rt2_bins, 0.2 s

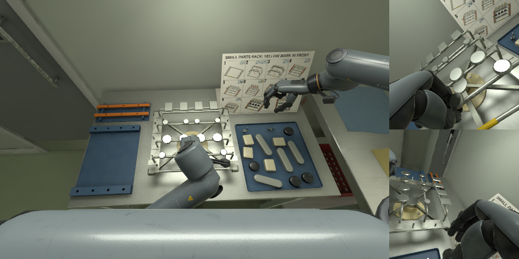R 520 -298 230, -14 22 -97, 58 81 10, 22, tips 17 27 124, 25 66 125, 6 66 124, -13 40 67. L 344 4 160, -11 4 -99, -99 -9 10, 0, tips 17 -43 122, 24 -53 125, 6 -51 123, -14 -43 56. Base. Head 0 60. Camera 117 0 753, 50 0 -87, 0 -100 0

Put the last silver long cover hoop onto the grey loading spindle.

0 128 128 128 128 128 128 197 128 128 128 128 128 128 128 128 128 128 128 128 127 128 123 128 129 127 254 128 128 128 128 128 128 128 128 128 128 128 128 128 128 128 128 128
